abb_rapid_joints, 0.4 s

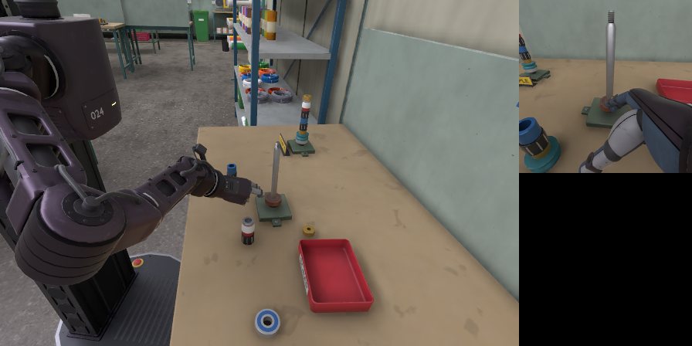R joints 65 41 -104 122 6 -46 127, 424 30 69, -2 65 -76, 100 3 0, 81, tips 12 -10 103, 20 89 104, 5 90 105, -8 34 55, -18 32 50. Torso joints 639. Camera 521 -537 506, -7 83 -55, 99 11 3
MoveAbsJ [64.9,40.8,-104.1,121.5,5.5,-46.0,126.8], vmax, fine, tool0;
g_MoveTo 80.6;
Set_thumb [12.3,-10.0,103.3];
Set_index [20.1,89.2,104.2];
Set_middle [5.5,89.8,105.3];
Set_ring [-8.3,34.1,55.2];
Set_little [-18.3,32.4,50.1];
Set_torso [639.4];

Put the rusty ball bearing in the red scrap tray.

MoveAbsJ [69.7,40.5,-102.8,113.1,12.9,-45.9,127.2], vmax, fine, tool0;
Set_thumb [12.3,-10.3,103.8];
Set_index [20.0,88.6,104.6];
Set_middle [5.2,90.1,105.4];
Set_ring [-8.3,33.8,54.9];
Set_little [-17.9,32.5,49.4];
